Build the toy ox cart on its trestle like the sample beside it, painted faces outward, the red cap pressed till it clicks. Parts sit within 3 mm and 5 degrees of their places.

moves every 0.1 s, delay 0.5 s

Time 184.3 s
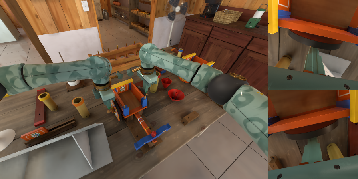C544 R517611360501600500450500587000e567557309 L471610334501600499549499413000e406548303 E500545

R500514500 L500513500
L500512500
R500508500 L500509500
R500503500 L500504500
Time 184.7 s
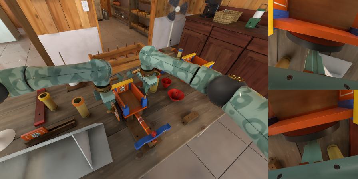C544 R517613360501600501450500587000e567558309 L471613334501600499549499413000e406550303 E500545

R501501500 L500502500
hold
L500501500
R500501500
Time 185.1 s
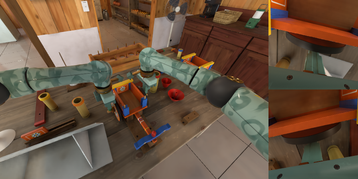C544 R517615361501600501450500587000e566559309 L471614334501600499550499413000e406551303 E500545

hold
R500493500 L500493500
R500478500 L500477500
R500465500 L499463500
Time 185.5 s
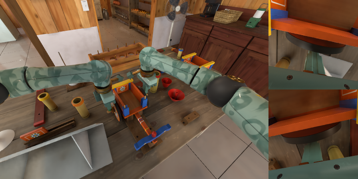C544 R517614360501600500450500587000e567558308 L471613333501600498549498413000e406550302 E500545

R500460499 L498458499500501501500
R506462495499501500500 L487465497e489482494
R517466487 L468480493500500500500
R526470479 L453492489
R533474473 L448497488
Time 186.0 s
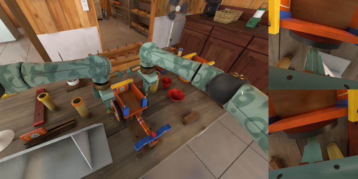C545 R517608360501600500450500587000e567556308 L471607333501600498549498413000e405547302 E500545

R537477472 L447500488
R537478471 L447501487500500501500
R537478471 L446501487
R537477471 L446501488
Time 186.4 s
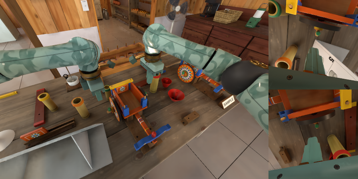C545 R522592356501600500451501587000e572547309 L461595332500600499549499413000e399540298 E500545

R537477471 L447501488
R537478471 L447501488
R537478471 L452509489
R536477471 L461523491501500501500
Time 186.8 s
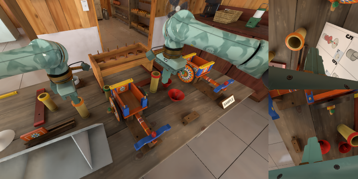C545 R537581344501600500451500587000e592540304 L437594326500600499549499413000e382540284 E500545

R533480474 L475532494
R527484479 L489533497
R518489486 L498525499
R508495494 L501511500
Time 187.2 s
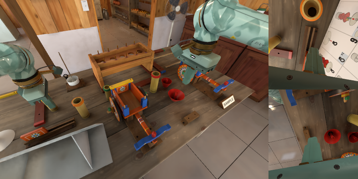C544 R553571332501600500451500587000e609533294 L414595322500600500549499413000e370542266 E500545

R502499498
hold
hold
B499502500
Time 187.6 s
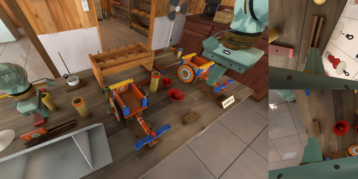C544 R566563322501600500451500587000e621528281 L405608320500600500549500413000e367545258 E500545

B494510500
L499500499 B488519500
B484527500
B481531500
B480532500
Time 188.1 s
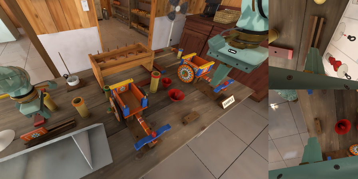C544 R567563321501600499451501587000e622527279 L405610320500600501549501413000e366546258 E500545

B483529500
B487522500
B492512500
hold
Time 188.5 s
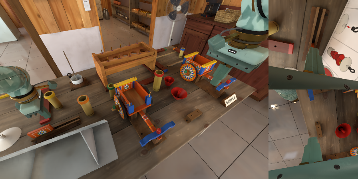C544 R567563321501600499451501587000e622527280 L405610320499600501549501413000e367546258 E500545

hold
hold
hold
hold
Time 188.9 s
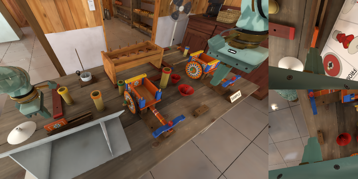C544 R567562321501600499451501587000e623527280 L405610320500600501549501413000e367546259 E500545

hold
hold
L502507500500500500540
L503513501500500500540
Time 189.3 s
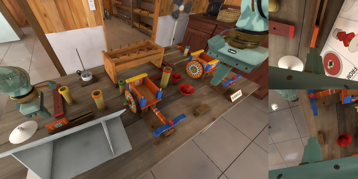C545 R567563321501600499451501587000e622527279 L405610320500600501549501413000e367546258 E500545

L504515502499500500540
L503512502500500500521
L502507500500500500500
hold
